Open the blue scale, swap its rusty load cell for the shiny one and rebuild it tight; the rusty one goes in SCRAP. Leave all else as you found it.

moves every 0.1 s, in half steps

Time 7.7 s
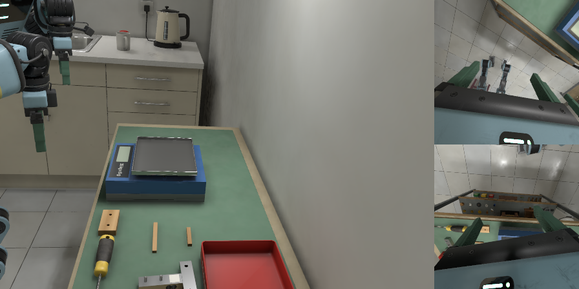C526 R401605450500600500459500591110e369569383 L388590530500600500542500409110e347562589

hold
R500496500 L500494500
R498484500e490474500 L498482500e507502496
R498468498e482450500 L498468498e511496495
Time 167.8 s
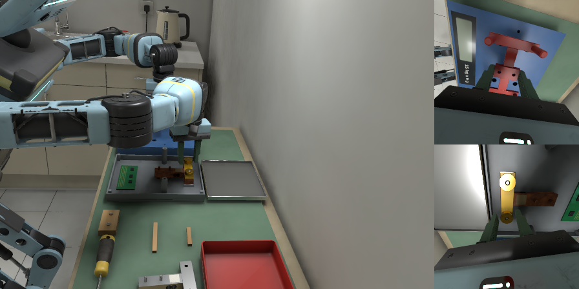C526 R490635491501600500404501473035e461573419 L462623548500600500599500513050e405572600

R500498500500572502500
hold
hold
hold
hold
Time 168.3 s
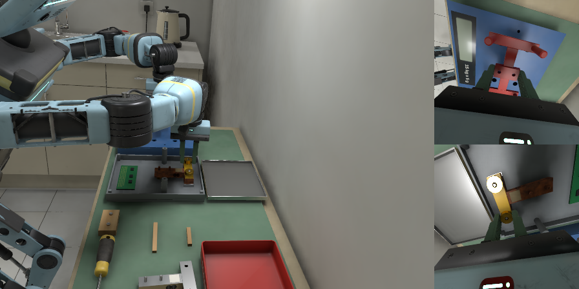C526 R489634491500600500400500494024e461573419 L462623547500600500599500513050e405573600

R500500500500450498500
R500500500500402498500
R500500500500382498500
R500500500500380498500
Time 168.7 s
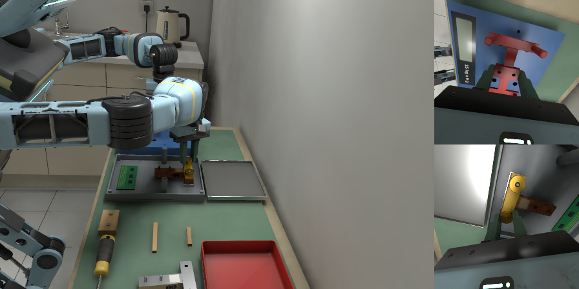C526 R489634491500600500426500432024e461573419 L462623548500600500599500513050e405572600

R500500500500380498500
R500500500500380498500
R500500500502380498500
R500500500502380498500
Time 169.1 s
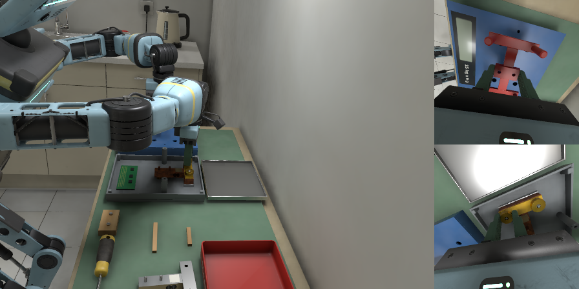C526 R489634491500600500495500400024e461574419 L462623548500600500599500513050e405572600

R500500500502380498500
R500500500502380498500
R500500500502380498500e500496494
R500500500502380498500
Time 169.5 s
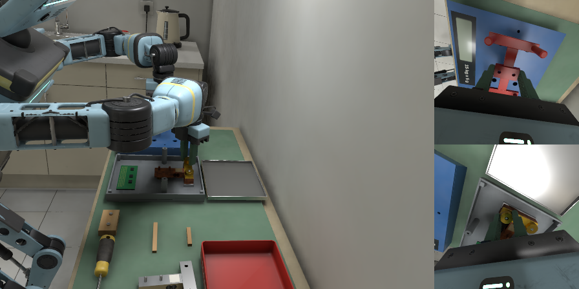C526 R489634491500600500582500442024e461575419 L462623548500600500599500513050e405573600

R500500500500380498500
R500500500500380498500
R500500500500380498500
R500500500500380498500
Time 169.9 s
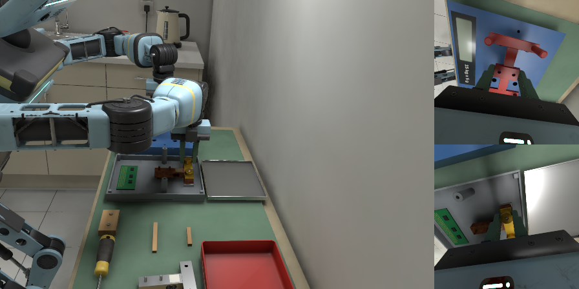C526 R489634491500600500596500527024e461575419 L462623548500600500599500513050e405573600

R500500500500380498500
R500500500500380498500
R500500500500380498500
R500500500502380498500
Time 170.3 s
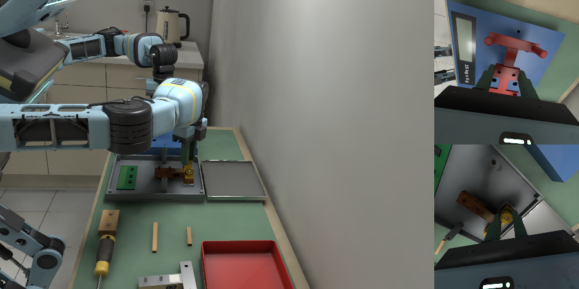C526 R489634491500600500540500592024e461576419 L462623548500600500599500513050e405573600

R500500500502380498500
R500500500502380498500
R500500500502380498500
R500500500502388498500
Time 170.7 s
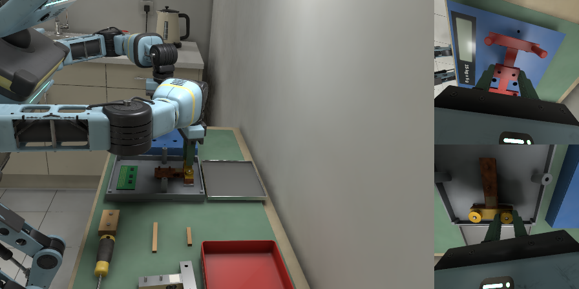C526 R489634491500600500454500589024e461576419 L462623548500600500599500513050e405573600

R500500500500430498500
R500500500500474500512
hold
hold
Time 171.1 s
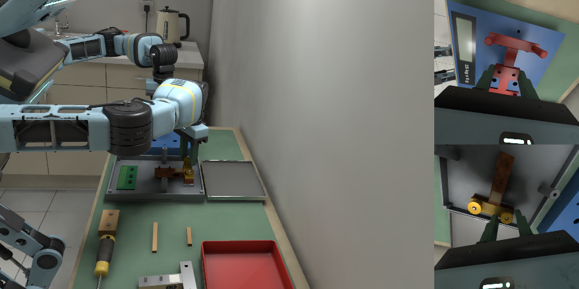C526 R489634491500600500437500577036e461577419 L462623548500600500599500513050e405573600

hold
R500500500500508500500e500492500
R500500500500550500500
R500500500500594500500
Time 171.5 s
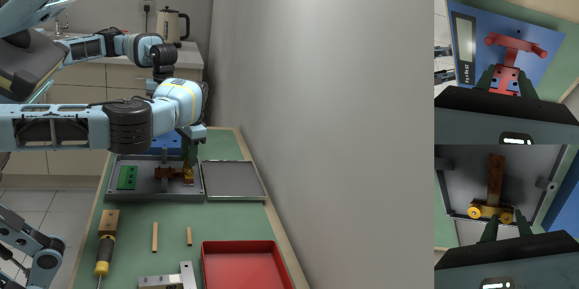C526 R489634491500600500458500591036e461576419 L462623548500600500599500513050e405573600

R500500500500614500500
R500500498500618500500
R500498500500620502500
R500498500502620502500
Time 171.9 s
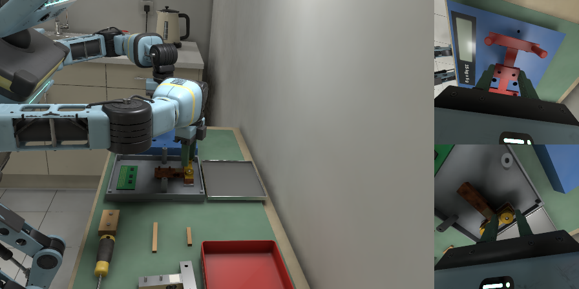C526 R489634491500600500543500590036e461575419 L462623548500600500599500513050e405573600

R500500500500620500500
R500500500500620500500
R500500500500620502500
R500500500500620502500
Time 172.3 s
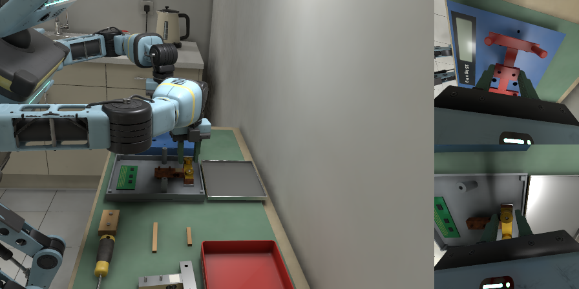C526 R489634491500600500597500523036e461575419 L462623548500600500599500513050e405573600

R500500500500620500500
R500500500500620500500
R500500500500620500500e500490502
R500500500500620502500
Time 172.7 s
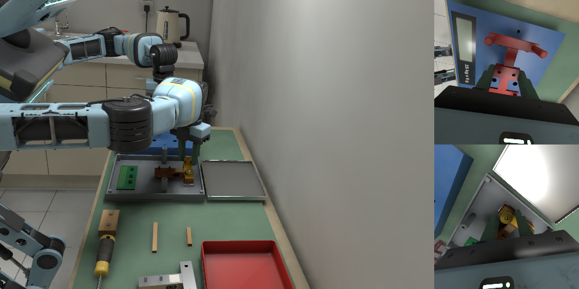C526 R490634491501600500579500439036e461575419 L462623548500600500599500513050e405573600

R500500500500620502500
R500502500500620502500
R500500500500620500500
R500498500500620500500
